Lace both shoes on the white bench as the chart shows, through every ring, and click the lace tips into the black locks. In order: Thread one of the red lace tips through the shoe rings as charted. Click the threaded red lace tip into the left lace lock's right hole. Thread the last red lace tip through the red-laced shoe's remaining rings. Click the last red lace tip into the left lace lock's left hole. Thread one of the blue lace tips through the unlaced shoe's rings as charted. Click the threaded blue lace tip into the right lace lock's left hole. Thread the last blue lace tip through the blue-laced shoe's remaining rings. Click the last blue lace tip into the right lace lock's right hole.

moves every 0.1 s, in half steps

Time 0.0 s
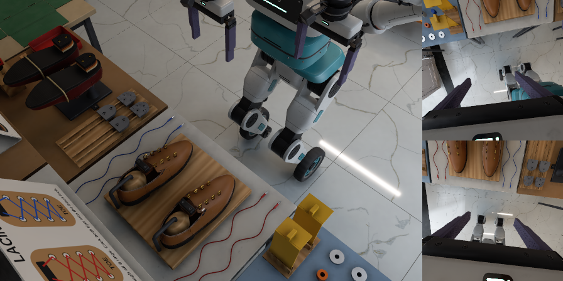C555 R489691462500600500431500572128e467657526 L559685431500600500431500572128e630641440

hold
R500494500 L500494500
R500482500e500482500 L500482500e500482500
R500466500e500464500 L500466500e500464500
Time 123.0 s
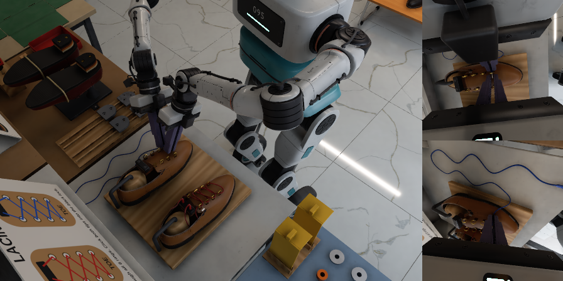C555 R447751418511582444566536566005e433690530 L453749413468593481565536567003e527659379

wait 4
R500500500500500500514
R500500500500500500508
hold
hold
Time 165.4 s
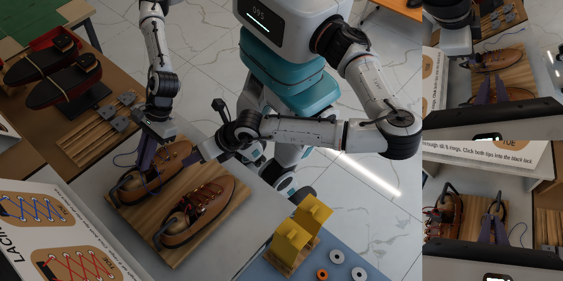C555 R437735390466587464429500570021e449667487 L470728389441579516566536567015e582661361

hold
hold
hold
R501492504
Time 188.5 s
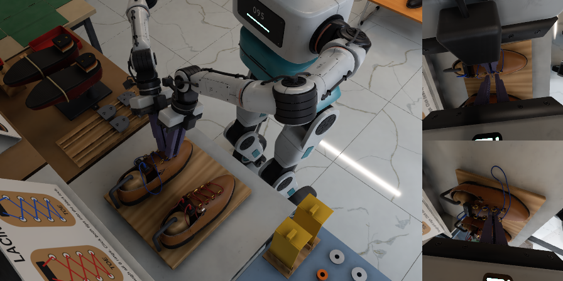C555 R450742409514581442566536566005e433685522 L457741404473593477566536566015e532652377

hold
L506500495
L518500484
R500500500501500502500 L521500479503502503500
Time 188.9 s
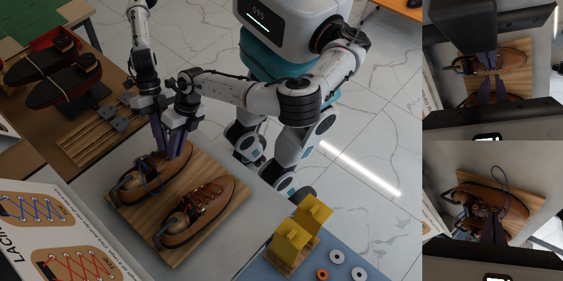C555 R450742409514581442566536566005e433685523 L459741401472593477566536566015e534652376

R499500498505502503500 L511500482505502506500
R496498498509504508500 L502500487509504511500
R492496499510506512500 L498502491515508514500
R490494498513508515500 L495502491519512518500
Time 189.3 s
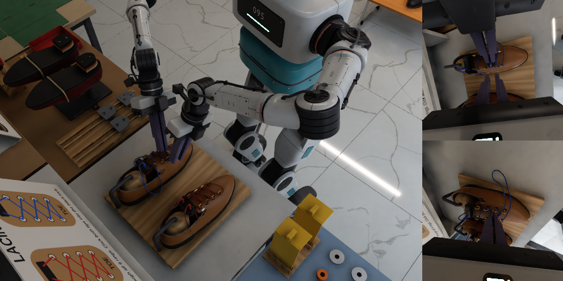C555 R449741409508584447566536566005e433682519 L460741399465592485565536567015e543655370

R492494497517510517500 L491500492522512523500
R489494496519510518500 L489500494524512524500e566530469
R487494498520510520500 L489502494525514526500e567532474
R486492499521512521500 L488502495524514524500
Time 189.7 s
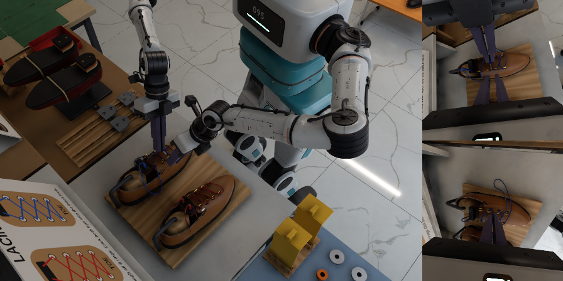C555 R446740408490591461566536567005e436676509 L457741397446584508566536566015e557662363

R487492498520512520500 L489502494522512523500
R489492496517510520500 L489500494520510520500
R490494498516508518500 L488502492516508515500
R493498498516508515500 L489506494509506511500
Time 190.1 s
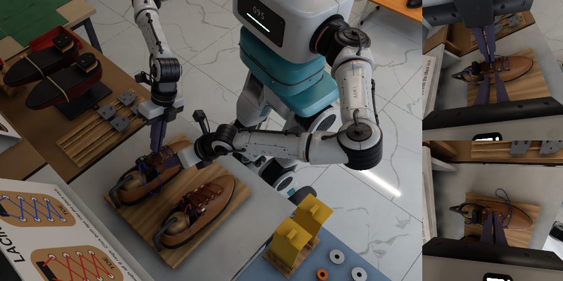C555 R444739407474593475566536566005e441670498 L454742396437574523566535566015e566669361

R492502497513506512500 L489510494505502506500
R495506497509504511500 L489516496503500503500
R499510496508504509500 L489520499
R500510494505504506500 L491518502
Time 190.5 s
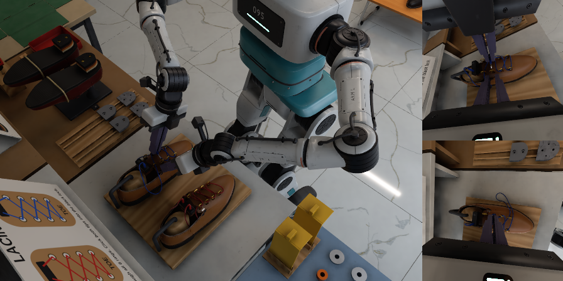C555 R443740407467593483565536567005e446669491 L452745395435572525565536567015e565672361

R500506497
hold
hold
hold
hold
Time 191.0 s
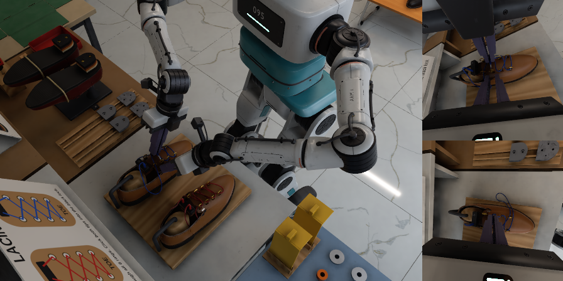C555 R443741406466593483566536566005e447670490 L452746395435572525565536567015e564673361

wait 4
R502504496499498498500 L498502501
R505510490496498495500 L497502503499500498500
R508510488495498494500 L495502504
R509510486493496495500 L494502502
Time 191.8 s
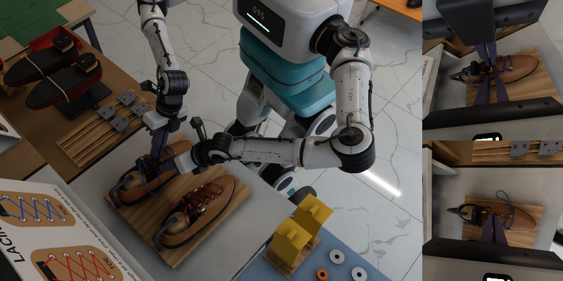C555 R444742405469593481566536566005e446671490 L451746396436573524566536566015e563672361

R509508486492496494500
R508506488493496492500 L497502503
R505504493496498495500
hold
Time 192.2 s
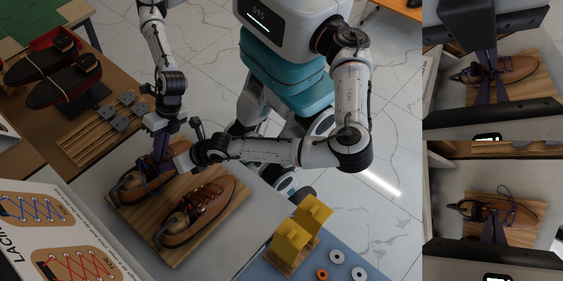C555 R446744402473593476566536566005e445673491 L450747396436573524566536566015e562673361

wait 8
L500500500500500500485
hold
hold
hold
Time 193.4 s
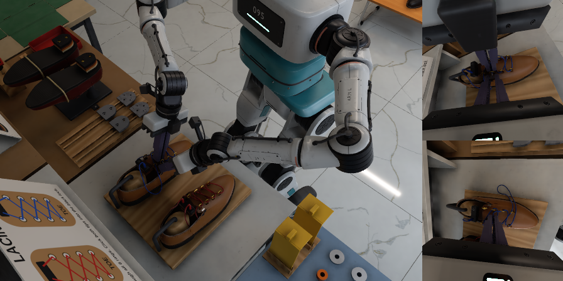C555 R446744402473593476566536566005e445673491 L451746396436573524566536566014e562673361

hold
hold
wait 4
R500500500500498500515
R500500500500498500508
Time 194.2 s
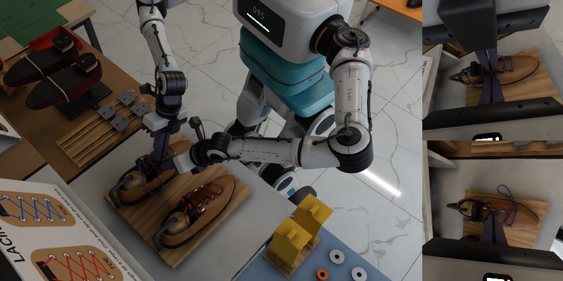C555 R446744402473593475565536567005e445673491 L451747396436573524566536566002e562673361

hold
hold
hold
hold
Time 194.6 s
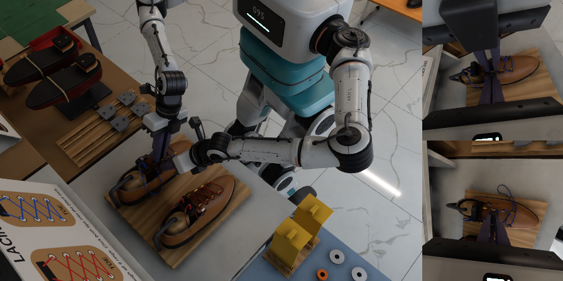C555 R446744402474593475565536567013e445673491 L450746396436573524566536566002e562673361

hold
R500494503495498494500 L505502496499500498500
R500488506490496488500e476498537 L508504491496498495500
R502486506484492485500e471500546 L512504487492496491500
